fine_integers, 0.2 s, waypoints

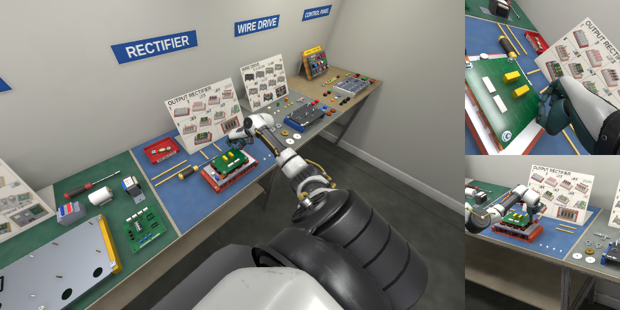R 506 -449 83, 7 4 -100, 88 47 8, 1, tips 17 35 106, 19 57 108, 6 44 68, -10 41 61, -21 40 55. Base. Head -40 48. Camera 52 -57 698, 51 -43 -74, -64 -77 0
50633,-44875,8272,15933,26538,1055,62,1671,3476,10634,1874,5686,10833,630,4391,6832,-953,4059,6084,-2131,4022,5489,0,0,0,-6964,8345

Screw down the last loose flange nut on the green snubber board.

50491,-44981,8191,20337,23205,920,0,1823,4129,10311,1986,4966,10416,630,4391,6632,-1053,4159,5884,-2102,4039,5470,-11,-5,-1,-6966,8347
